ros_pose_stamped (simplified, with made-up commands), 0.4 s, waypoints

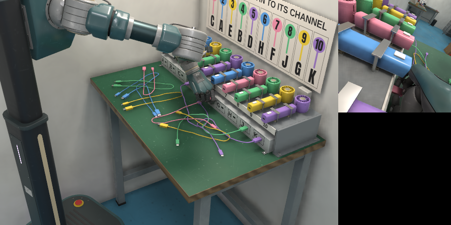R 506 -344 25, 24 -9 -97, -40 -92 -2, 6, tips 13 33 105, 18 64 108, 7 45 63, -10 43 55, -22 42 50. Base. Camera -660 -1130 892, 64 54 -55, 65 -76 0
pose: {position: {x: 0.5064, y: -0.3438, z: 0.0253}, orientation: {x: 0.971, y: -0.203, z: 0.127, w: 0.017}}
gripper: {position: 0.0059}
thumb: {thumb_x: 0.0130, thumb_y: 0.0334, thumb_z: 0.1046}
index: {index_x: 0.0175, index_y: 0.0640, index_z: 0.1084}
middle: {middle_x: 0.0066, middle_y: 0.0447, middle_z: 0.0627}
ring: {ring_x: -0.0100, ring_y: 0.0430, ring_z: 0.0554}
little: {little_x: -0.0220, little_y: 0.0418, little_z: 0.0504}
base: {forward: 0.0000, left: 0.0000, turn_left: 0.000}

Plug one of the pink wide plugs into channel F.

pose: {position: {x: 0.5055, y: -0.3430, z: 0.0264}, orientation: {x: 0.971, y: -0.202, z: 0.126, w: 0.018}}
gripper: {position: 0.0096}
thumb: {thumb_x: 0.0131, thumb_y: 0.0302, thumb_z: 0.1046}
index: {index_x: 0.0176, index_y: 0.0653, index_z: 0.1074}
middle: {middle_x: 0.0066, middle_y: 0.0447, middle_z: 0.0628}
ring: {ring_x: -0.0101, ring_y: 0.0430, ring_z: 0.0551}
little: {little_x: -0.0213, little_y: 0.0409, little_z: 0.0512}
base: {forward: -0.0001, left: 0.0000, turn_left: 0.000}
